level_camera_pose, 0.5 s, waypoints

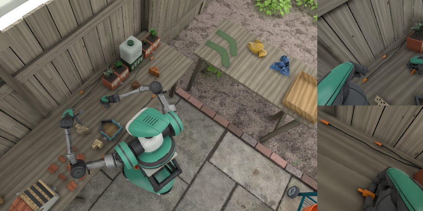R -338 1680 759, -14 97 -20, -79 0 61, 2, tips 18 33 106, 19 57 107, 6 44 73, -10 40 65, -21 39 59. L -456 1371 530, 19 97 13, 59 -1 -81, 96, tips 15 12 123, 21 -106 124, 4 -106 125, -13 -107 122, -28 -104 102. Base. Camera 1678, 7 91 42, 100 -8 0
R415920440486597480421500561002t500500500i500500500m500500500r500500500l500500500 L386843383519597513559499419096t500500500i500500500m500500500r500500500l500500500 B500500500

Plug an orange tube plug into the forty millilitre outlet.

R415906439483597480420498559000t500506498i501493498m500500498r500500497l500501498
